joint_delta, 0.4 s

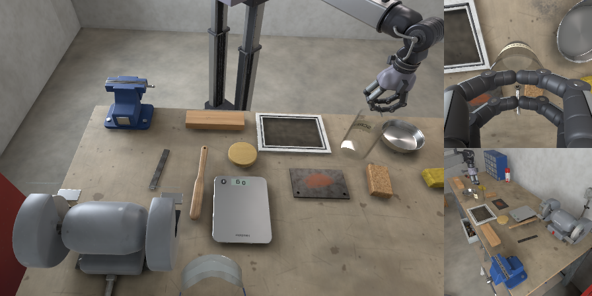R joints -81 210 237 0 -90 -49, 192 917 196, 0 0 -100, -64 76 0, 0, tips 18 -8 130, 18 5 130, -18 7 131, -18 -7 131. Torso joints 955. Camera 1013 1024 796, -45 -42 -78, -72 70 4

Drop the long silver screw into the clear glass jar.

R500500500500500500533t500475517i500527518m500526517r500474517
